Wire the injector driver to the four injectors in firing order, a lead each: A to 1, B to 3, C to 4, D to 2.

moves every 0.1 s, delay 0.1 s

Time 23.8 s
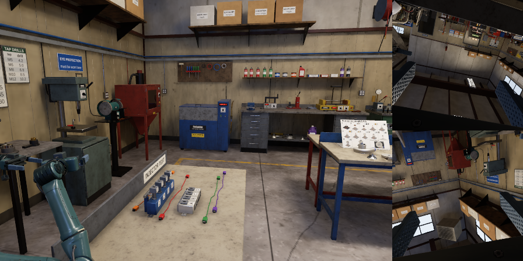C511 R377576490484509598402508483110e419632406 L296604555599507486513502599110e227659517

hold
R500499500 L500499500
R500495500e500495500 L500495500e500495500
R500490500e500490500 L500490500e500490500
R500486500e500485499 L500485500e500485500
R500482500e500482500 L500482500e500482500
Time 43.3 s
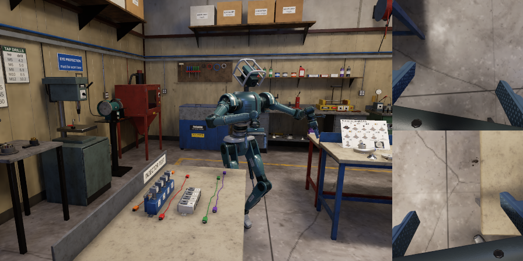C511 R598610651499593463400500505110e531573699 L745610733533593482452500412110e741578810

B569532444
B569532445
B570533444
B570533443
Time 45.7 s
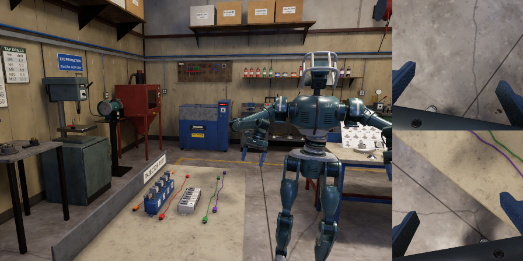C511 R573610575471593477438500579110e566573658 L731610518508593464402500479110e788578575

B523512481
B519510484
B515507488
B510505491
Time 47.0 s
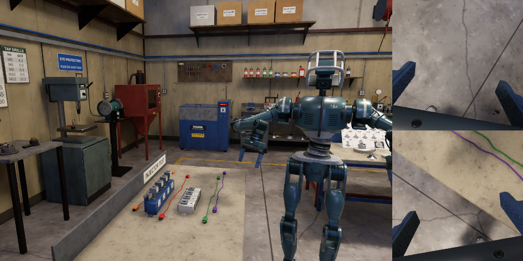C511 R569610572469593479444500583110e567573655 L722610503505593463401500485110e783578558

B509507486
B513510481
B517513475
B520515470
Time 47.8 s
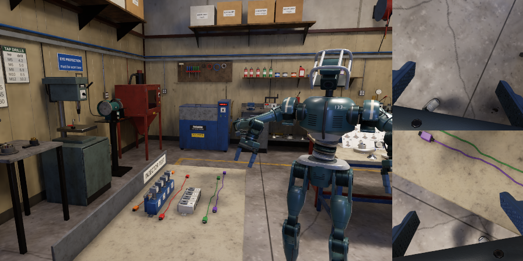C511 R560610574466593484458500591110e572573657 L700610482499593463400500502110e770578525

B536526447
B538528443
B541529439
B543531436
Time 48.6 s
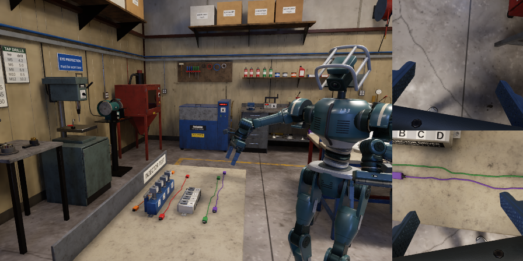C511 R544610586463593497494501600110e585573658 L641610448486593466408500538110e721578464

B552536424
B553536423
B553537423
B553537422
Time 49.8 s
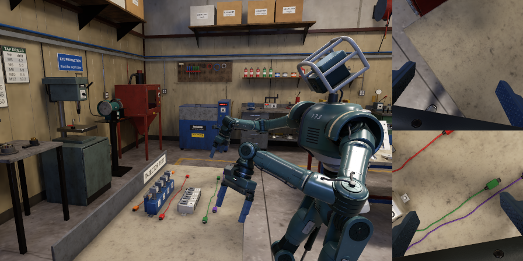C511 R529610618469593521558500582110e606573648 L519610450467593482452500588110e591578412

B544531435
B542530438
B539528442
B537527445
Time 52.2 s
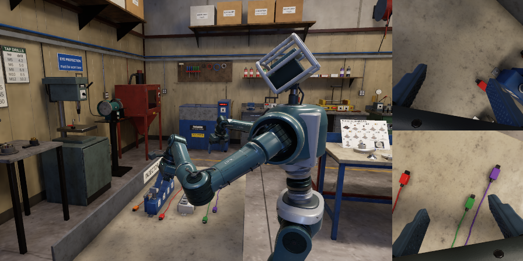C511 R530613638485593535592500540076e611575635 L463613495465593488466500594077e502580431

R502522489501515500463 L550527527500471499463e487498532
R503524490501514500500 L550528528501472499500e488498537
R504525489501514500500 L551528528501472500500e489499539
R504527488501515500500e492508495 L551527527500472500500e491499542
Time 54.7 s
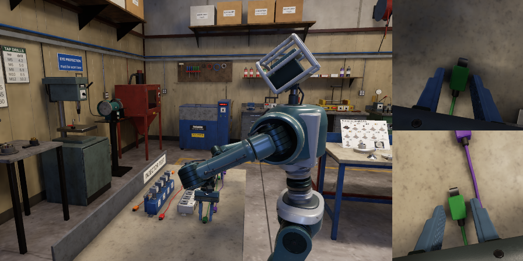C511 R535656637509591540598500478035e603590627 L510656514493593463402500519036e497584464

R499500500500500501466 L500502499500500500465
hold
R500500500500500500500
hold
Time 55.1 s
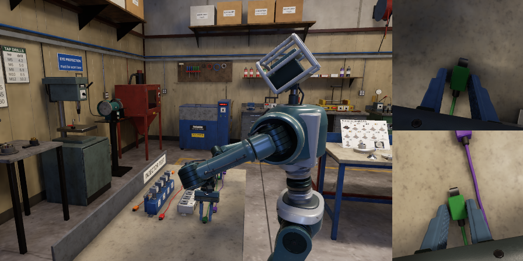C511 R535656637508591540598501478020e603590627 L510656513493593464402500519021e497584464

hold
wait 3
R499495497 L499497502501500500500
R497489493499500500500 L498491506503500500500
R493480483495500501500 L496479512508500499500
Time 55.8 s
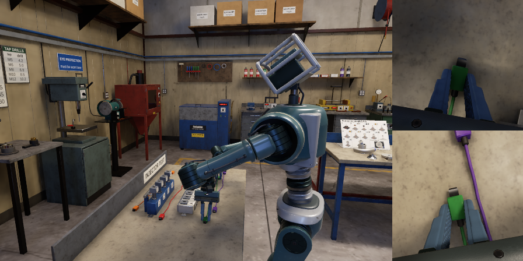C511 R535655636508591540598500479019e603589627 L510655514493593464402500519019e496583463

R488473472490500502500 L493470517514500497500
R480471459484500503500 L486465518519500496500
R474474449478499504500 L478464517522499496500
R471478442475499504500 L471466515523499496500
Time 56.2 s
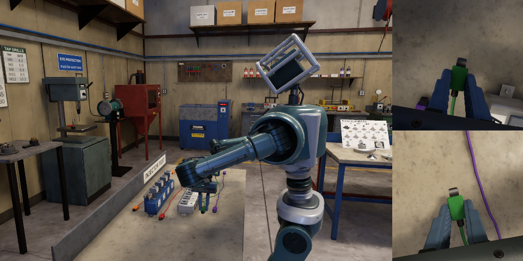C511 R528644623505597523598500479019e598588627 L506643521497599486402500519019e494576454

R470481439474499504500 L467468513522499496500
R469483437473499505500e478511482 L464471511522499496500
R468483437472499506500 L461472510522499496500
R469484436471499506500 L460474509523499497500
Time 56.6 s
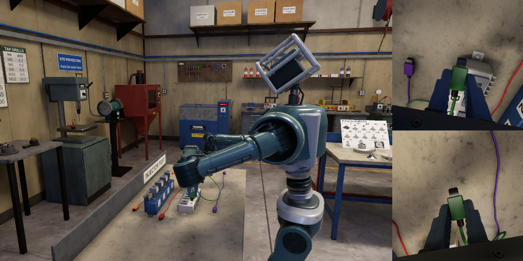C511 R515636597498599485598499481019e588591620 L492629526504598518402500518019e495571440

R469483436470500505500 L458474509524499497500
R470483436470500505500 L457475509524500496500
R469483437471500506500 L456474509524500496500
R468485439472500506500e480515465 L458475509523500496500
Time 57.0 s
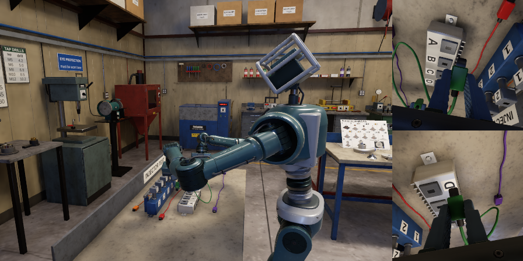C511 R502629570491583445598499482019e579596610 L474618530509586550402501517019e497571433

R468487440473500505500 L458476509523500497500
R469492443475501505500 L460481509524500497500
R471498449476501505500 L462488509525500496500
R477508461481501504500 L467499508524500496500
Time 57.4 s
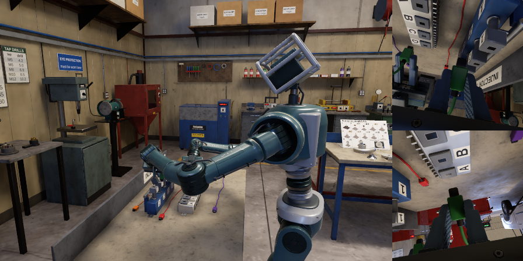C511 R490624549486559420598499482019e572600597 L459609534513566574402500517019e498574435

R485517474487501502500 L474509506521500497500
R493517487494501501500 L484513504515500498500
R498513495 L492511503509500499500
R499507500 L497506502
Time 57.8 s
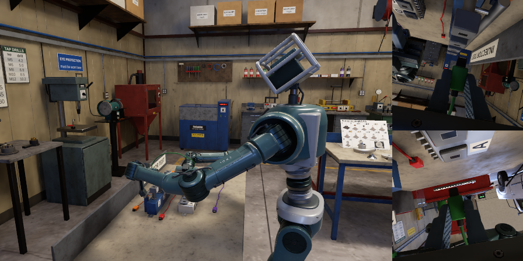C511 R483630536483540410598499481019e567601586 L447612537517539591402501518019e499585445

hold
hold
hold
hold
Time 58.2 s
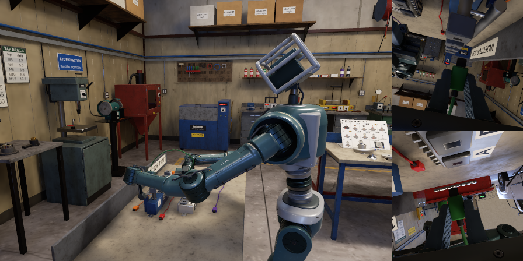C511 R483631536483540410598500481019e567601586 L446613537517538591402500518019e499585445

hold
hold
hold
hold
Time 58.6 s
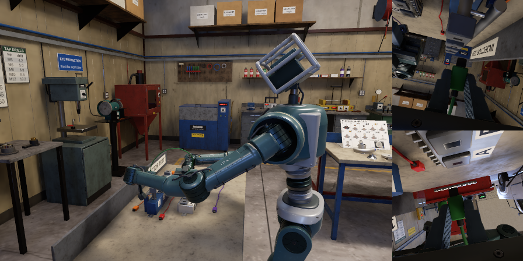C511 R483631536483541410598500481019e567601586 L446613537517538591402500518019e499585445

hold
hold
hold
R504504501 L503503499
R508508502500500501500 L506506499501501500500
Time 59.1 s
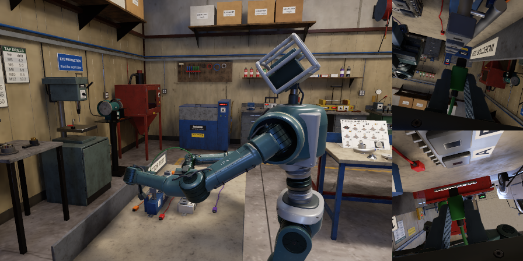C511 R483631536483541410598500481019e567601586 L447613537517538591402500518019e499585445

R508512503 L506508500
R506513502 L504508501501501500500
R503511500 L503509501500501500500
R502510498 L502509502
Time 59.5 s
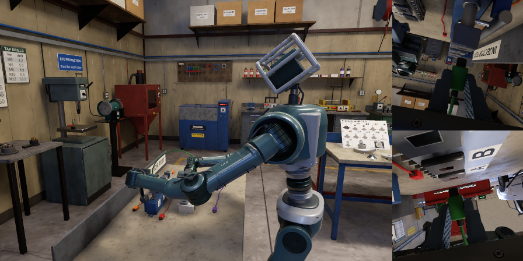C511 R486636537482540410598501481019e569603586 L449616537518537591402500519019e500587444

R501508496 L502508503
R500508497 L501508503
R500508499 L500508501
R500509500 L500509499
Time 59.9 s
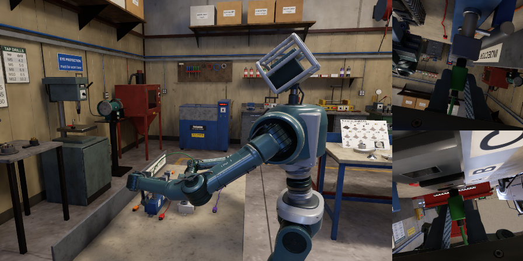C511 R486639536482540410598501481019e569604585 L449619538518537591402500520019e501588446

R500512500 L500511499
R500514500 L500514499
R500516500 L500515499
R500518500 L500518500
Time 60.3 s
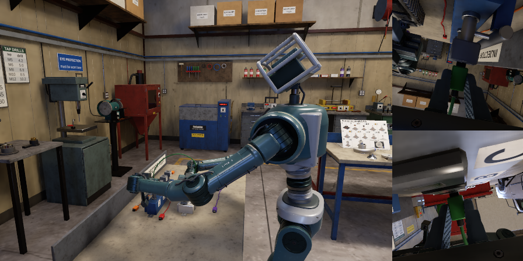C511 R486640536482538409598502481019e568603584 L449620538518535592402499519019e501589447

R500518500 L500518500
hold
hold
hold
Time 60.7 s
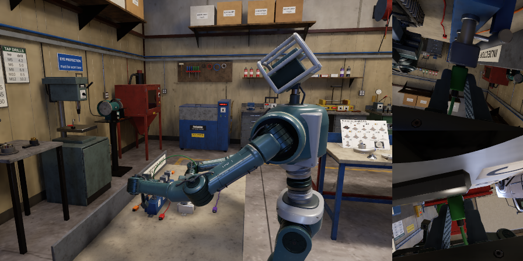C511 R486641536482538409598501481019e568603584 L449621538518535592402499519019e501590448

hold
hold
R499508500 L500508499
R499503500 L500503499
R500500500 L500500499
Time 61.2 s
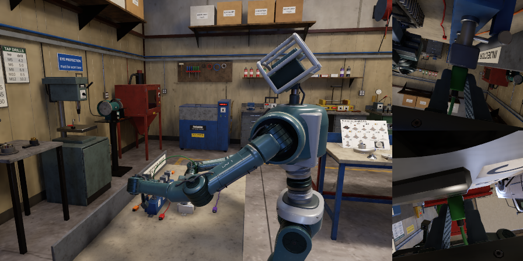C511 R486641536483539410598501481019e568603584 L449621538518535592402499519019e501590448

R500498500 L500498499
hold
hold
R500499501500500500516 L500499499500500500516
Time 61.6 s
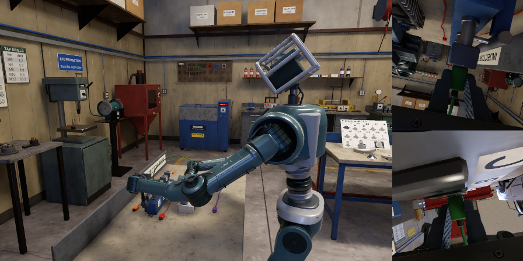C511 R486641536483541410598500481019e569604585 L449621538518537591402500520019e501589447

R500500501
L500500499
hold
hold
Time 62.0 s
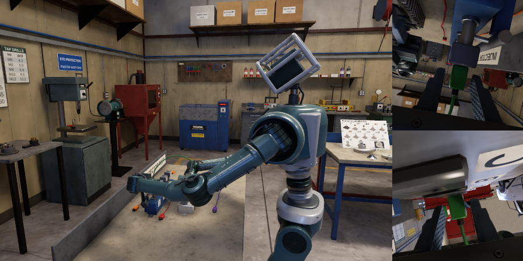C511 R486641536483541410598500481035e569603585 L449621538518537591402500520035e501589447

hold
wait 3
R500498505500500500503 L499499495
R502496512 L498496488
R506491526 L498493476497501502500
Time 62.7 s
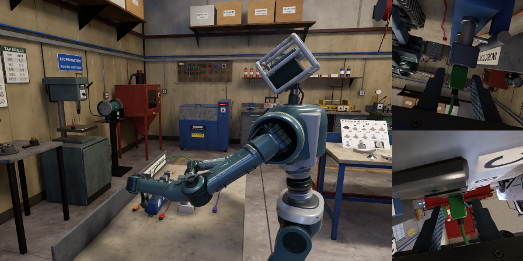C511 R486640538482541410598500481038e569603585 L449621536518537591402500520035e501589446

R511487538501501499500 L500490468494503504500
R520484550505502497500e523504531 L504489465491506507500
R528483554508502494500 L508489468488507510500
R534484556511503492500 L512489472487507511500
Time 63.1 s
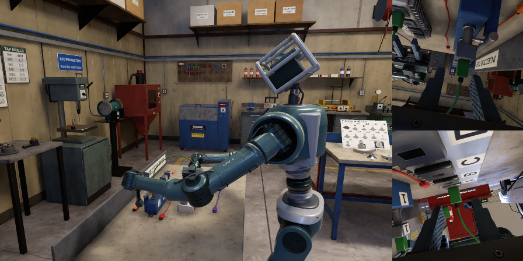C511 R494634558482547414598497478038e578604598 L450616522520550584404493527035e502582434

R537486556513503491500 L514490475487507510500
R540488556515504491500 L515493477488507509500
R540489556515504491500 L514495479488506509500
R540491556515504491500e532486531 L514497479488506509500
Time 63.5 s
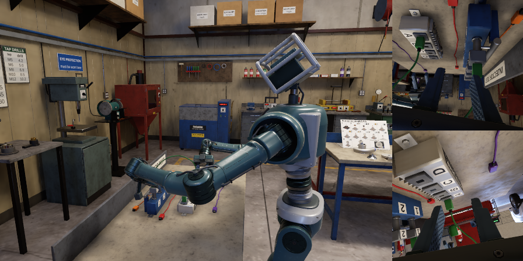C511 R511629581485566427595490471038e593600615 L456613512518567572408485537035e503575424

R540493557516504490500e530484527 L514500478488507509500
R540496557516505490500 L513504477488507509500
R539498557516506491500 L511505478488507509500
R535501551514505492500 L510506480489506508500
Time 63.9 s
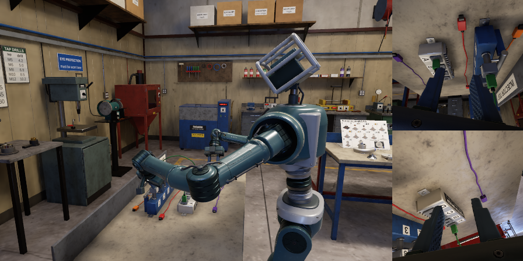C511 R528627605490583445591485461038e607593626 L461614502514581557415480549035e506570417

R529502544513505492500 L508507483490505507500
R520502532509504494500 L505506487493504505500
R512501520506502497500 L503504492496503503500
R506501509 L501502496498501501500
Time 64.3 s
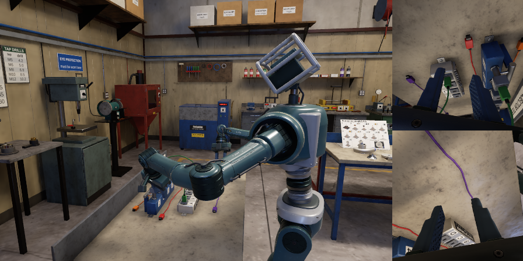C511 R538627619495590458587484453038e614587630 L464616497510587548420479556035e508568414

R502500502501500499500
hold
L500500501
hold
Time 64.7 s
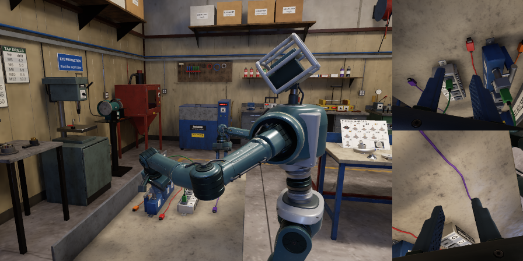C511 R538627620495591459587483453038e614587630 L464617496510588547420479556035e508567414

hold
B500499503
B499496510
B498491521
B497486532
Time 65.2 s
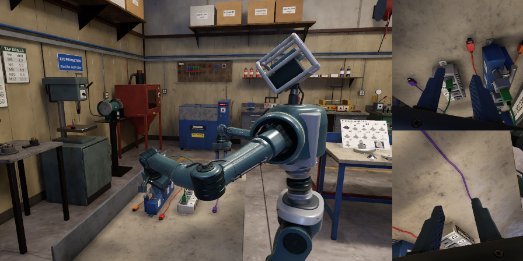C511 R537627619496591459588483455038e611587632 L465617495509588547419479555035e511568413

B496482542
B495478552
B495474560
B494471568
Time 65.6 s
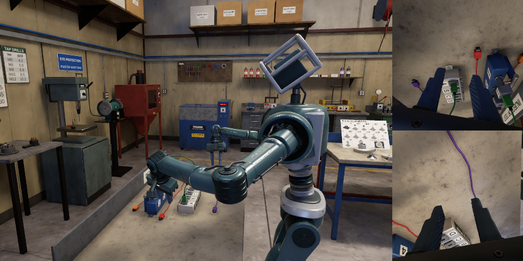C511 R527627616502591458593483467038e599587639 L473617483503588548412479543035e532568407

B494469573
B494467577
B494466580
B494466581
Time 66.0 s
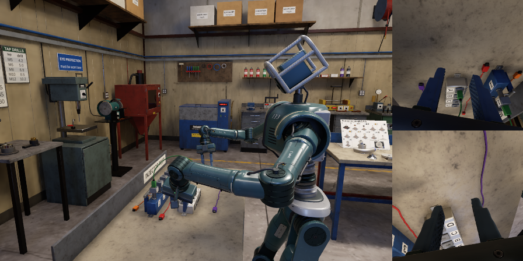C511 R513627608511591460598483488038e577587645 L489616465492588548405479523035e564568405

B494466581
B494466578
B494468575
B495471568
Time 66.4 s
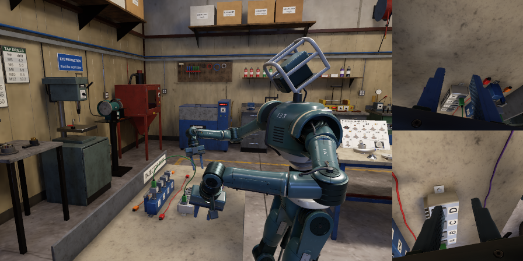C511 R501627595520591463598483511038e554587647 L510616452481588545402479500035e597568410

B495474561
B496477554
B496481546
B497485535
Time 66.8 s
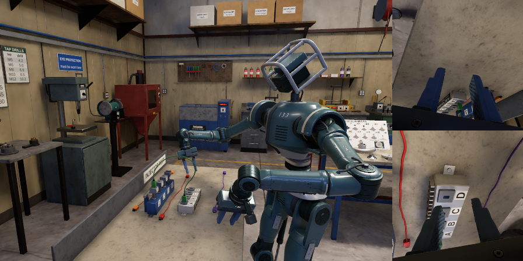C511 R493627585526591467594483528038e538587645 L528616445474588541404479483035e619568418

B497490524
B499495513
hold
hold
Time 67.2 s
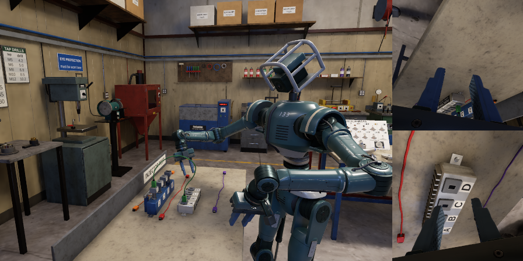C511 R491627580528591469592483534038e533587644 L534616443471588539405479477035e625568421

L500500500
hold
hold
hold
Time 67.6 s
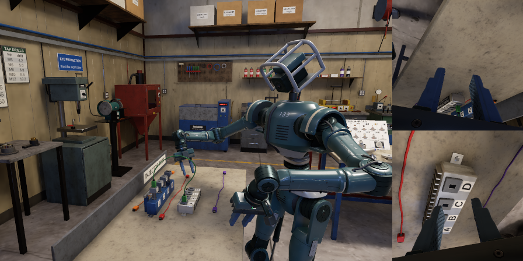C511 R491627580528591469593483534038e534587644 L534616443472588539405479477035e625568421

R498501507502501501500 L502501499498501500500
R495501516504502502500 L505503498496502499500
R491503531508504503500 L509505497493504498500
R486504544512505504500 L513506495490505498500
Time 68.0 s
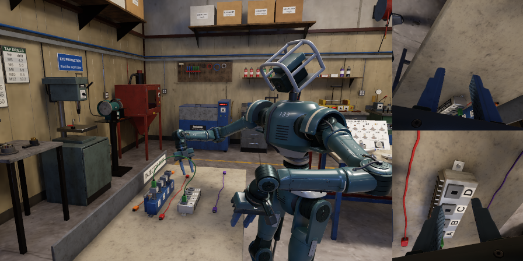C511 R489628587525593474594484530038e535585647 L536618442474590535404479481035e626567421

R481506556516507505500 L516507494487507498500
R477507561517509506500 L517508494486508497500
R474507565518510506500 L516507494485509496500
R473508565519510506500 L515505494484509496500
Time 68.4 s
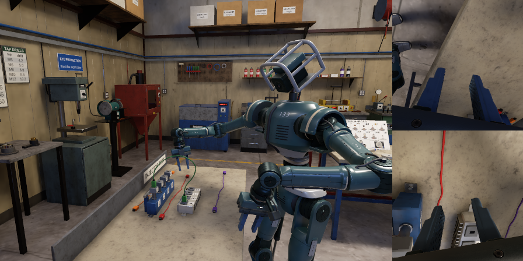C511 R480631612516599495598485515038e536579653 L543621439480596518402481496035e628565420

R471509564519510506500 L513504494483509497500
R470510564519510507500 L512502495483510497500
R470511563521511507500 L511501495481511496500
R472512560521512506500 L509500495479512496500
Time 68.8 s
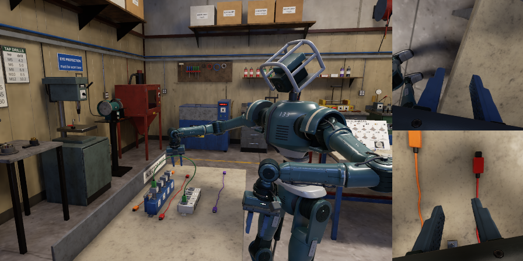C511 R468635640509597521600492496038e534576653 L548622437486599495402487515035e629564420

R476515551518510505500 L506500496478512496500
R483517541514507504500 L503499497478512497500
R490515526508504503500 L501498498483509498500
R495511514 L500499499490505498500
